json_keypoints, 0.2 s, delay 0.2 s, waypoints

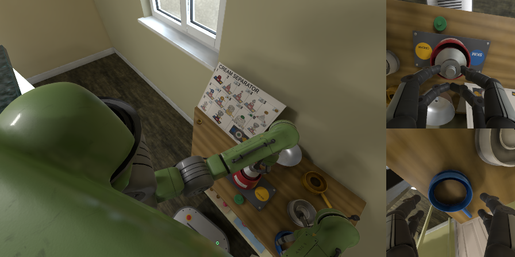R 297 -310 825, -19 -16 -97, 65 -76 0, 115, tips 18 -66 146, 18 65 147, -18 65 147, -18 -65 147. L 464 -26 925, 0 0 -100, 11 99 0, 31, tips 18 23 146, 18 -24 146, -18 -7 141, -18 5 141. Base. Camera 89 42 1589, 44 34 -83, 61 -79 0
{"right": {"points": [319.6, -290.8, 941.6, 253.2, -258.6, 825.3, 341.5, -360.8, 825.1], "thumb": [18.1, -65.7, 146.4], "index": [18.4, 65.4, 146.9], "middle": [-18.4, 65.3, 146.6], "ring": [-18.4, -65.3, 147.1]}, "left": {"points": [464.3, -26.0, 1045.2, 466.9, -0.4, 925.2, 461.3, -51.5, 925.2], "thumb": [18.4, 23.2, 146.3], "index": [18.4, -24.1, 146.5], "middle": [-18.4, -6.9, 141.0], "ring": [-18.4, 5.1, 140.8]}, "base": [0.0, 0.0, 0.000]}

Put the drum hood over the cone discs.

{"right": {"points": [319.5, -291.1, 941.2, 253.1, -258.9, 824.9, 341.4, -361.2, 824.7], "thumb": [18.1, -64.7, 146.4], "index": [18.4, 65.7, 146.9], "middle": [-18.4, 65.6, 146.5], "ring": [-18.4, -65.6, 147.0]}, "left": {"points": [464.7, -25.6, 1042.9, 466.5, -7.6, 922.9, 462.5, -44.0, 922.9], "thumb": [18.4, 4.2, 139.6], "index": [18.4, 2.3, 136.2], "middle": [-18.4, -0.5, 137.4], "ring": [-18.4, -1.0, 138.2]}, "base": [-0.2, -0.2, 0.000]}
